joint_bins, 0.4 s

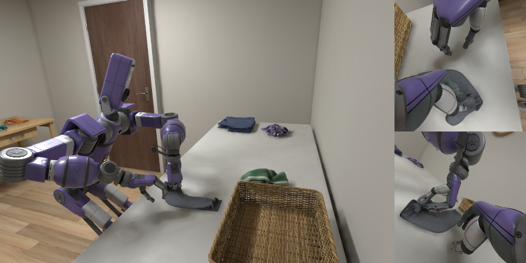R joints 86 100 -71 137 27 -21 60, 460 -275 853, 38 14 -91, 85 33 41, 36, tips 15 21 125, 21 72 125, 4 73 125, -13 73 121. L joints 126 -8 -93 67 91 -85 12, 471 -138 829, -26 50 -83, -37 74 56, 0, tips 15 -34 125, 21 -49 125, 6 -49 125, -12 -47 121. Torso joints 289. Base. Camera 838 -1069 1393, -23 93 -30, 97 23 -5

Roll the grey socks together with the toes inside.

128 128 128 128 128 128 128 98 128 128 128 128 128 128 128 128 128 128 128 128 122 100 121 78 131 112 106 0 128 128 128 128 128 128 128 128 128 128 128 128 128 128 128 128
